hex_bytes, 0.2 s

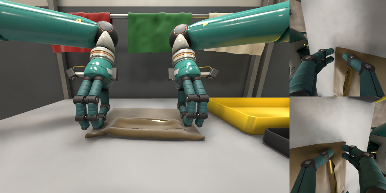R 107 106 227, 0 89 -46, -1 -46 -89, 20, tips 0 -19 146, 12 18 147, -12 18 146. L -111 106 213, 0 89 -46, 1 46 89, 21, tips 0 21 146, 12 -18 146, -12 -17 146. Base. Head 0 13. Camera 134, 0 22 98, 100 0 0

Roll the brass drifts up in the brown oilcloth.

8038457358B9801802BC18007DA80080080D80080081A8007FC7D671A7458057FFBB98008198008007F38008007F3800800800800800800
